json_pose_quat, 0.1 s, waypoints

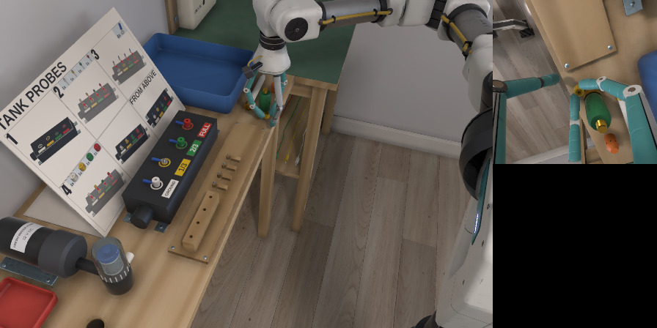R 515 -370 32, 0 0 -100, 71 -71 0, 26, tips 0 -31 200, 11 6 200, -11 7 200. Base. Camera 204 397 741, 29 -61 -73, -90 -44 1
{"arm": {"position": [0.515, -0.370, 0.032], "rotation": [0.000, -0.924, -0.383, -0.003], "gripper": 0.026, "thumb": [0.000, -0.031, 0.200], "index": [0.011, 0.006, 0.200], "middle": [-0.011, 0.007, 0.200]}, "base": [0.000, 0.000, 0.000]}

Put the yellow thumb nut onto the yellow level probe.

{"arm": {"position": [0.514, -0.370, 0.047], "rotation": [0.001, -0.925, -0.381, -0.002], "gripper": 0.011, "index": [0.004, 0.005, 0.198], "middle": [-0.004, 0.006, 0.198]}, "base": [0.000, 0.001, 0.000]}
